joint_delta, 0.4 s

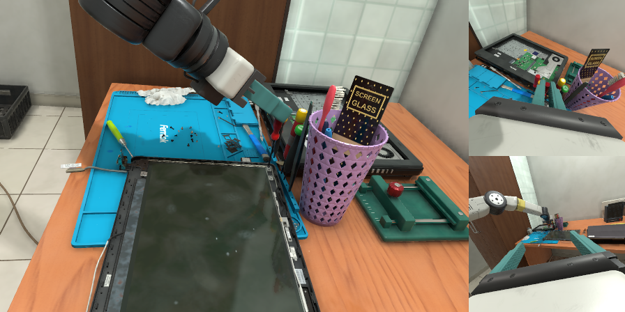R joints 18 40 1 123 87 77 13, 562 -24 256, 30 95 -7, 95 -30 1, 110. L joints 33 72 12 43 91 -39 -88, 803 684 117, 35 74 -58, 90 -43 0, 11. Camera 1041 243 343, -48 69 -54, 77 62 12

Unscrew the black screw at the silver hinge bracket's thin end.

R500500500500500500500500 L493508508473519471486489
